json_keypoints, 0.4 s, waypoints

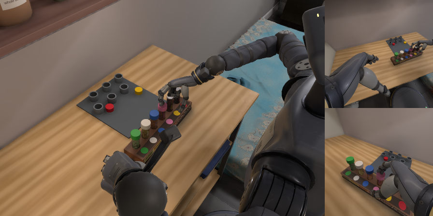R 466 -141 135, -2 54 -84, 99 14 7, 59, tips 15 9 125, 24 84 125, 10 82 121, -10 40 66, -22 39 60. L 329 286 364, -12 -50 -86, -99 10 8, 96, tips 15 12 123, 21 -106 124, 4 -106 125, -13 -107 122, -28 -104 102. Base. Camera 144 569 907, 32 -63 -71, -87 -50 5
{"right": {"points": [467.7, -205.5, 235.5, 426.4, -146.2, 131.9, 504.8, -135.4, 137.2], "thumb": [15.2, 9.0, 124.6], "index": [24.0, 84.1, 125.1], "middle": [10.2, 82.4, 120.7], "ring": [-9.6, 40.3, 65.8], "little": [-21.7, 38.8, 59.6]}, "left": {"points": [343.3, 346.4, 466.6, 271.4, 292.0, 368.4, 386.5, 280.1, 359.3], "thumb": [15.0, 12.0, 123.1], "index": [21.1, -105.7, 124.2], "middle": [4.0, -106.2, 125.3], "ring": [-12.6, -106.9, 121.5], "little": [-28.2, -104.4, 102.2]}, "base": [0.0, 0.0, 0.000]}

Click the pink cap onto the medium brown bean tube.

{"right": {"points": [471.5, -205.8, 233.9, 428.3, -147.0, 132.1, 499.4, -137.4, 132.8], "thumb": [15.2, 13.0, 123.6], "index": [24.1, 78.1, 125.1], "middle": [5.7, 79.4, 125.3], "ring": [-9.6, 40.3, 65.3], "little": [-21.5, 38.8, 59.7]}, "left": {"points": [348.4, 345.9, 465.7, 276.1, 291.5, 367.8, 391.1, 279.7, 358.2]}, "base": [0.1, 0.0, 0.001]}
